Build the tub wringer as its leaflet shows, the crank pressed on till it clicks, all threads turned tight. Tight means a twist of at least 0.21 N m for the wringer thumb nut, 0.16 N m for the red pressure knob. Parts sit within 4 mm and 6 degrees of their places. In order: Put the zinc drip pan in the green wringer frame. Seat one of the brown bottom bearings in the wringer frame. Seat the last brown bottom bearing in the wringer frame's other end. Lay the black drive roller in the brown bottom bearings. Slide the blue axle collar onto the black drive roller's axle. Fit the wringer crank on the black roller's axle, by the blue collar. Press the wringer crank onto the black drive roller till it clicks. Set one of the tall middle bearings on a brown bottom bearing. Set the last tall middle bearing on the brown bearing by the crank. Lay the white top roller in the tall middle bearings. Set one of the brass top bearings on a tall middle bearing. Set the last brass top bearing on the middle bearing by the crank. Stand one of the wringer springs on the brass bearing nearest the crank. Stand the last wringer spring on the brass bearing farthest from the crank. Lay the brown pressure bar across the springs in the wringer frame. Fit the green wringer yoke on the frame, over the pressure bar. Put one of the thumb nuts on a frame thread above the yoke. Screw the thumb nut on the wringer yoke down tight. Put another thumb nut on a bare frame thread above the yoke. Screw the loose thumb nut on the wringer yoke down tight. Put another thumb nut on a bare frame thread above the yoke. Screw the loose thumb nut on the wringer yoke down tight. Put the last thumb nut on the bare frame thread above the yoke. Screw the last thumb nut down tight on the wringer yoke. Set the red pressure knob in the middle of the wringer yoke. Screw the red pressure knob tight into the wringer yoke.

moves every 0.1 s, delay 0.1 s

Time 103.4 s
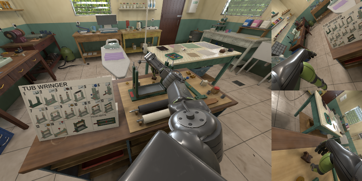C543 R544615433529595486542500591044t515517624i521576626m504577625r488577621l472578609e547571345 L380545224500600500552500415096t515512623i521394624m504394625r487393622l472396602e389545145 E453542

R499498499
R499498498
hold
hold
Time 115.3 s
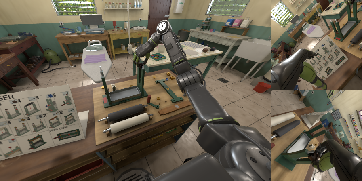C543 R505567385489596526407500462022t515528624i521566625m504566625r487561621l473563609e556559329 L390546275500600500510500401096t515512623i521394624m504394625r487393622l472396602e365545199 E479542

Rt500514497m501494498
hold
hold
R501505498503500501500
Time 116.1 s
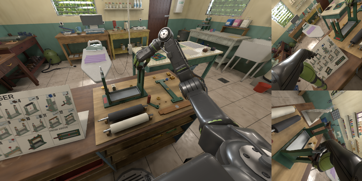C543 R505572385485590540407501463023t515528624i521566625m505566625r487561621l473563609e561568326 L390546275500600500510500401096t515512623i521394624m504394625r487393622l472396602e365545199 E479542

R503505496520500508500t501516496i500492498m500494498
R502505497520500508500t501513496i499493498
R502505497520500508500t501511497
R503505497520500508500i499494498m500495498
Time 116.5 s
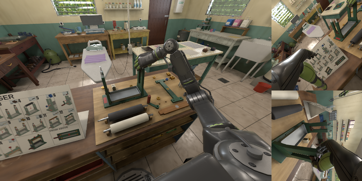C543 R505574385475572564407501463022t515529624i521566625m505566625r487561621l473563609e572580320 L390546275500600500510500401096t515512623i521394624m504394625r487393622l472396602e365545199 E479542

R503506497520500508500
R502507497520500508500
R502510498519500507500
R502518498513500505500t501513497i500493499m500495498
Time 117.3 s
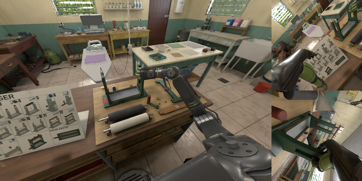C543 R506587385466538586407502463023t514528624i520566625m504566625r487560621l473563609e582600302 L390546275500600500510500401096t515512623i521394624m504394625r487393622l472396602e365545199 E479542

R502530500t502515496
R502528499t502516495i500491497m500493497r500499500
R502525499r500498499
R502520500t502514496i500491498
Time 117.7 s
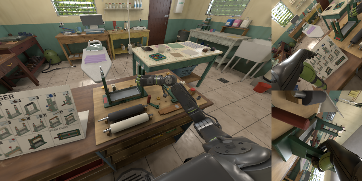C543 R506599384466538586407502463022t515529624i520566625m504566625r487561621l473563609e582605297 L390546275500600500510500401096t515512623i521394624m504394625r487393622l472396602e365545199 E479542

R502514499t501511497i500493499m500495498r500499500
R502507499t500504499i500497499m500498499
Rt500499500i500501500m500501500r500502501l500501500
Rt500497500i500503500m500503500r500504500l500504500
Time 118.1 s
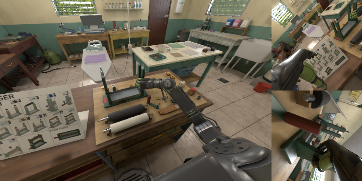C543 R506605384466538586407502463024t514528624i521567625m504567625r487560621l473563609e582608295 L390546275500600500510500401096t515512623i521394624m504394625r487393622l472396602e365545199 E479542

Rt500495500i500505500m500505500r500505500l500506500
R501499500t500493500i500506500m500505500r500511500l500510500
Rt501495500i500504500m500503500l500508500
Ri501500500
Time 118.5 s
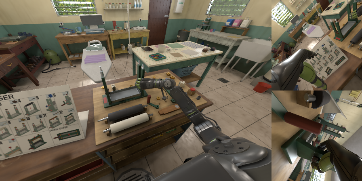C543 R506605385466539586407502463035t514522624i521573625m504573625r487569622l473572609e582608295 L390546275500600500510500401096t515512623i521394624m504394625r487393622l472396602e365545199 E479542

Rm500499500
Ri500499500
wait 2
R504494489t500496500i500504500m500504500r500504500l500504500
R508489479
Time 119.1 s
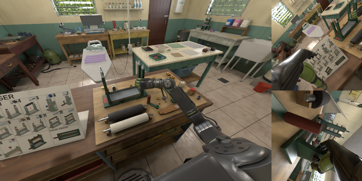C543 R506605385466539586407502463036t515521624i521573625m504572625r487573622l473575609e582608295 L390546275500600500510500401096t515512623i521394624m504394625r487393622l472396602e365545199 E479542

R512484471t500497500i500503500
R513481468499501501500
R514475468495505502500
R514469470490509503500
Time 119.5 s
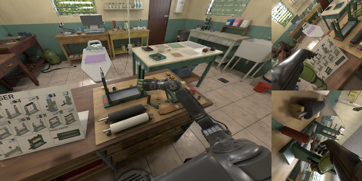C543 R510599374467539586407501463044t515517624i521576625m504576625r487577622l473578609e590606289 L390546275500600500510500401096t515512623i521394624m504394625r487393622l472396602e365545199 E479542

R515461473483514506500
R515454475478518508500e506483514
R515451477476520508500e502478523
R516452477475520508500e501470528
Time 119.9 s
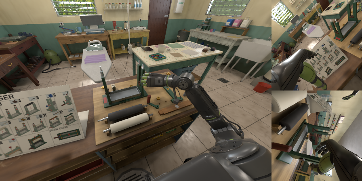C543 R517583362480556581402488484044t515517624i521576625m504576625r487577622l473578609e596600290 L390546275500600500510500401096t515512623i521394624m504394625r487393622l472396602e365545200 E479542

R517451477475521509500e502463530
R516452477475521509500e500458531
R517453477475521508500e499454529
R518455477476521507500e498452525
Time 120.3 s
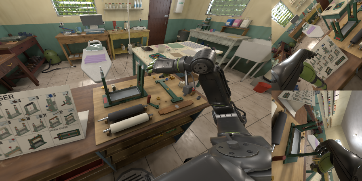C543 R524564351494580560405477521044t515517624i521576625m504576625r487577622l473578609e596585302 L390546275500600500510500401096t515512623i521394624m504394625r487393622l472396602e365545200 E479542

R520460478476521507500e506448513
R522468478476522506500e515448500
R526479479476523504500e521455489
R528488481477522503500e521466484
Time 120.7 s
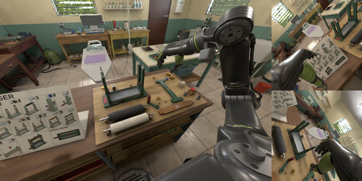C543 R533548341500596529420483558044t515517624i521576625m504576625r487577622l473578609e599563308 L390546275500600500510500401096t515512623i521394624m504394625r487393622l472396602e365545199 E479542

R524495485481519502500e516478486
R518498489487514501500e511487489
R509499494493507501500e506494494
R503499497e502499499
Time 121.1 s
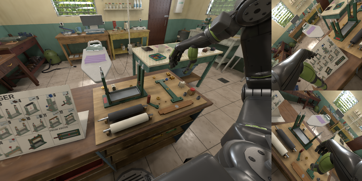C543 R542546334501600501440500580044t515517624i521576625m504576625r487577622l473578609e606553302 L390546275500600500510500401096t515512623i521394624m504394625r487393622l472396602e364546200 E479542

R500499499
hold
hold
hold
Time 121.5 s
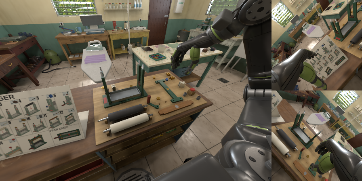C543 R543545333501600499442501581044t515517624i521576625m504576625r487577622l473578609e606553301 L390546275500600500510500401096t515512623i521394624m504394625r487393622l472396602e365546199 E479542

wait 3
B500497500
B500488500
R501500500 B500476500
B500463500
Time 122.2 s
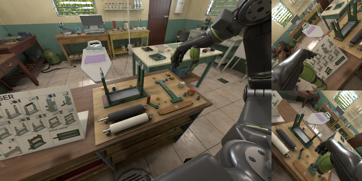C542 R543545333501600499442501581044t515517624i521576625m504576625r487577622l473578609e608553302 L390547275500600500510500401096t515512623i521394624m504394625r487393622l472396602e366546200 E479542

B500454500
B500447501
B500444501
B500445501
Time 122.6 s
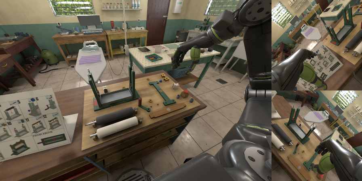C543 R544546333501600499442501581044t515517624i521576625m504576625r487577622l473578609e607553301 L391546275500600500510500401096t515512623i521394624m504394625r487393622l472396602e365545200 E479542

B501449500
B501456500
B500466500
B500477501
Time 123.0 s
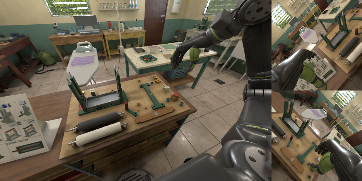C543 R543546333500600499442501581044t515517624i521576625m504576625r487577622l473578609e605553301 L390546275499600500510500401096t515512623i521394624m504394625r487393622l472396602e364546199 E479542

B500490500
hold
hold
hold
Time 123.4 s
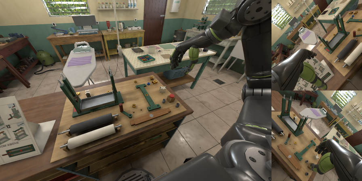C543 R542546333500600499441501581044t515517624i521576625m504576625r487577622l473578609e604553302 L389546274500600500510500401096t515512623i521394624m504394625r487393622l472396602e363546198 E479542

hold
hold
hold
hold
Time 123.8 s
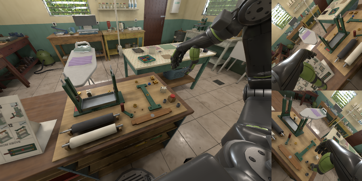C543 R543546333501600499441501581044t515517624i521576625m504576625r487577622l473578609e606553302 L390546275500600500510500401096t515512623i521394624m504394625r487393622l472396602e365546199 E479542

hold
hold
E502500
E517500
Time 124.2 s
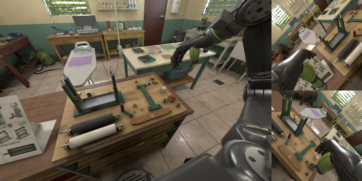C543 R543546333501600499442501581044t515517624i521576625m504576625r487577622l473578609e606553302 L390546275500600500510500401096t515512623i521394624m504394625r487393622l472396602e365546199 E479542

E545500
E576500
E597500
E598500
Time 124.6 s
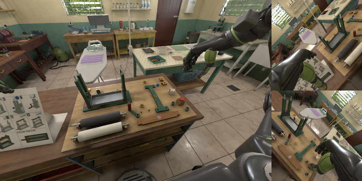C543 R558546325500600499454501589044t515517624i521576625m504576625r487577622l473578609e616553284 L398546290500600500495500400096t515512623i521394624m504394625r487393622l472396602e362546219 E488542

E578500
hold
hold
hold
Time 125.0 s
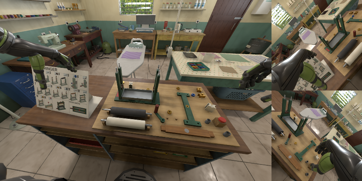C543 R589546296500600499488501599044t515517624i521576625m504576625r487577622l473578609e629553238 L427546320500600500461500408096t515512623i521394624m504394625r487393622l472396602e368546267 E508542

hold
hold
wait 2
L508507500500499500500t500491501i500509501m500509500r500510500l500507504
L517517501500498500500t500489501i500512501m500512500r500512500l500509505
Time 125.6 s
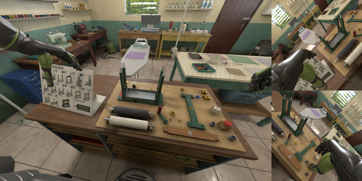C543 R590546294500600499491501600044t515517624i521576625m504576625r487577622l473578609e629553235 L429546322500600500458500409096t515512623i521394624m504394625r487393622l472396602e369546270 E510542

L526527503500497500500t500487501i500513501m500512500r500512500l501509504
L532533505500496500500t500488500i500511500m500512500r500511500l501510504
L535536505500496500500t500495501i500502500m500501500r500506500l500505502
L536537504500496499500t501482500i500508500m500505500r500505500l500504502
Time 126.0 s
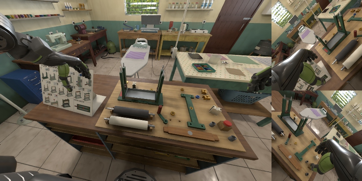C543 R591546294500600499491501600044t515517624i521576625m504576625r487577622l473578609e629553235 L439557324499600500462500407073t515497625i521410626m504408625r488408622l473407608e370547274 E510542

L536537504500496499500t500495500i500501500m500502500
L535537504500496500500t500484499i500508500m500506500
L535538504501496500500t499507500i500499500m500502500l500499500
L536537505501495499500t500507500e524509532
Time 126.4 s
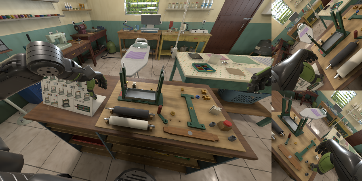C543 R590546294500600499491501600044t515517624i521576625m504576625r487577622l473578609e629553235 L455573326499600499468499405057t515485625i521415626m504413625r488413622l473412610e376549285 E510542

L536537505500495499500e526510533
L535537504500496500500l500501500
L535537504500496500500l500501500
L535537504500496500500
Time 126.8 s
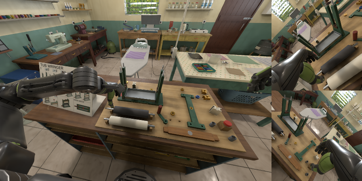C543 R590546294500600499491501600044t515517624i521576625m504576625r487577622l473578609e629553235 L470590328500600499475499403063t515492625i521414626m504414625r488413622l473411609e388554299 E510542

L535537504501496499500
L534535504501496499500
L527528503500496500500
L519521502500497500500
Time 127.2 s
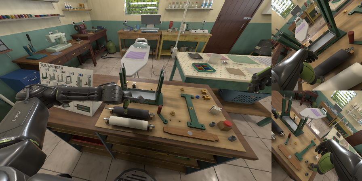C543 R590546294500600499491501600044t515517624i521576625m504576625r487577622l473578609e628553235 L486606330500600499481499402063t515492625i521414626m504414625r488413622l473411609e404564309 E510542

L509511501
hold
hold
hold
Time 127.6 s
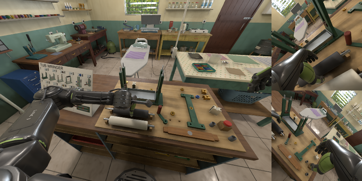C543 R590546294500600499491501600044t515517624i521576625m504576625r487577622l473578609e628553235 L491612331500600499483499401063t515492625i521414626m504414625r488413622l473411609e410568311 E510542

hold
L499498499
hold
L498498499
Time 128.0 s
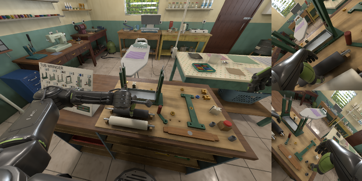C543 R590546294500600499491501600044t515517624i521576625m504576625r487577622l473578609e628553235 L491612331500600499483499401063t515492625i521414626m504414625r488413622l473411609e410567311 E510542

Le499497500
hold
hold
L497506500t500497500i500504500m500504500r500505500l500504500
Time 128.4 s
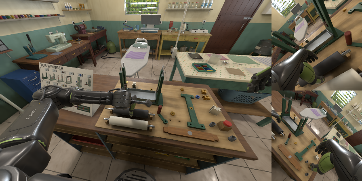C543 R590546294500600499491501600044t515517624i521576625m504576625r487577622l473578609e628553235 L491612331500600500483500401063t515492625i521414626m504414625r488413622l473411609e409567311 E510542

L496512502
L496514502
L497514501t500497500r500501500
L498514500t500490499i500504499m500503499
